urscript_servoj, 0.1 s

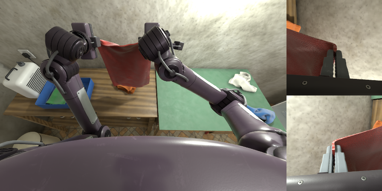R joints 50 21 -57 121 22 -98 -52, 560 -19 495, 86 0 -50, -50 0 -86, 3. L joints 19 -7 8 132 -41 -91 -60, 560 211 493, 87 -1 -50, 50 1 87, 3. Torso joints 845. Base. Head 0 60. Camera 125 11 779, 49 -1 -87, 0 -100 1
servoj([0.8755, 0.3723, -0.9908, 2.1100, 0.3842, -1.7149, -0.9135]) # right
rq_move(249) # right
servoj([0.3343, -0.1288, 0.1317, 2.3029, -0.7107, -1.5799, -1.0450]) # left
rq_move(247) # left
set_torso([0.845])
set_base([0.000, 0.000, 0.0000])
set_head([-0.0006, 1.0480])

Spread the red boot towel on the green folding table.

servoj([0.8702, 0.3726, -0.9857, 2.1115, 0.3843, -1.7124, -0.9203]) # right
rq_move(255) # right
servoj([0.3334, -0.1192, 0.1257, 2.3031, -0.7104, -1.5778, -1.0363]) # left
rq_move(255) # left
set_base([0.000, -0.036, -0.0015])
set_head([0.0005, 1.0474])
